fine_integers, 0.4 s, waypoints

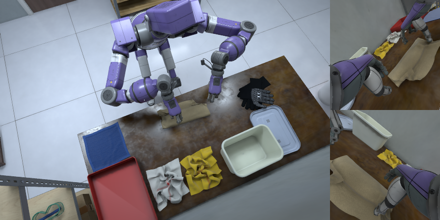R 519 -52 74, 1 0 -100, 99 13 1, 87, tips 15 -4 125, 24 98 125, 6 97 125, -10 40 66. L 491 166 100, 10 -4 -99, -91 41 -11, 35, tips 14 -22 124, 24 -72 125, 7 -72 126, -10 -40 66. Base. Camera 883 -234 1200, -33 11 -94, 33 94 0
51896,-5187,7359,20644,23550,174,8662,1479,-423,12466,2356,9753,12519,628,9726,12533,-977,4034,6602,49150,16580,9972,-16709,25798,-1308,3509,1444,-2188,12446,2378,-7195,12546,652,-7200,12561,-994,-4027,6598,0,0,0

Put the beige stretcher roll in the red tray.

53118,518,6721,22120,22188,126,9600,1481,-1007,12350,2360,10424,12534,629,10460,12539,-988,3970,6579,49917,22858,10325,-15481,26792,-1080,4453,1464,-1722,12446,2379,-7641,12548,653,-7648,12562,-994,-4029,6685,-18,-2,0
